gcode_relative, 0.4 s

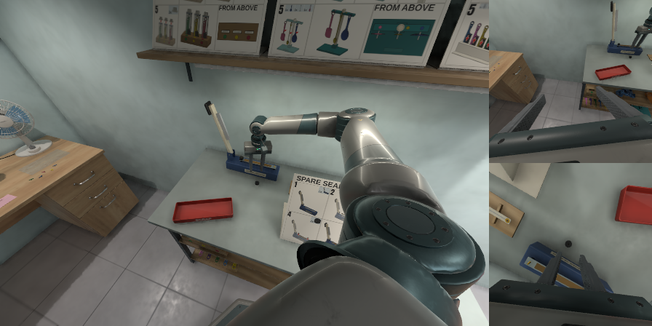R 583 -464 112, 0 1 -100, 53 85 0, 44. L 535 385 343, 57 -52 -63, -62 -78 9, 128. Base. Head -36 43. Camera 121 -49 732, 59 -43 -68, -59 -81 0

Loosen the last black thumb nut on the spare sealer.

T1 G91 G1 X60.4 Y-0.5 Z5.2 A0.7 B0.4 C-41.0 S44.3
T2 G91 G1 X0.3 Y0.0 Z-0.2
